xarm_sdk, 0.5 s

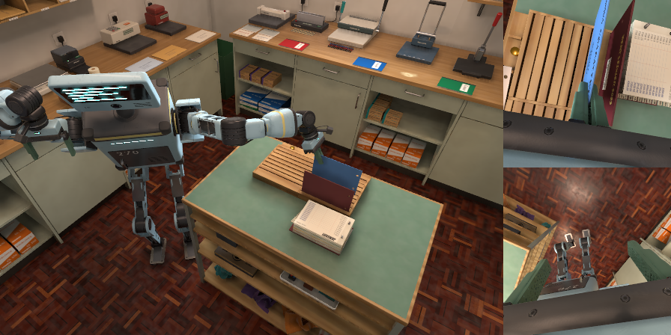R 382 -202 434, 0 0 -100, 0 -100 0, 110. L 320 790 205, 33 37 -87, 74 -67 -1, 1. Base. Camera 1313 334 1166, -72 11 -69, 15 99 0
right.set_servo_cartesian([381.7, -202.2, 434.0, -180.0, 0.0, 0.0])
right.set_gripper_position(850)
left.set_servo_cartesian([319.5, 789.8, 205.1, -179.6, -29.6, 47.9])
left.set_gripper_position(9)
base.move(0.0, 0.0, 0.0)

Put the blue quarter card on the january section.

right.set_servo_cartesian([381.7, -201.9, 434.0, -180.0, 0.0, 0.0])
left.set_servo_cartesian([320.0, 790.8, 234.7, -179.7, -29.7, 47.9])
left.set_gripper_position(0)
